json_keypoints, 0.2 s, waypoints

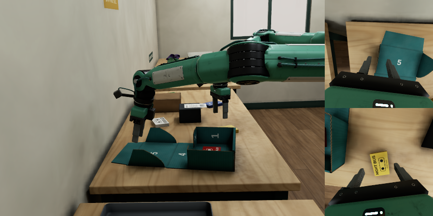R 562 -224 896, 0 0 -100, 47 -88 0, 90. L 832 164 922, 24 -4 -97, -1 -100 4, 45. Base. Camera 488 1194 1316, 23 -94 -26, -97 -22 -5
{"right": {"points": [562.8, -224.4, 1015.6, 536.5, -175.9, 895.9, 588.4, -272.3, 895.4]}, "left": {"points": [803.3, 169.0, 1038.1, 831.4, 131.5, 922.9, 832.1, 196.7, 920.3]}, "base": [0.0, 0.0, 0.000]}

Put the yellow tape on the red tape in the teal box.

{"right": {"points": [545.3, -238.9, 975.6, 519.4, -190.4, 856.0, 570.9, -286.1, 855.3]}, "left": {"points": [803.7, 168.5, 1038.0, 831.7, 130.8, 922.8, 832.0, 196.0, 920.1]}, "base": [0.2, -0.3, 0.000]}
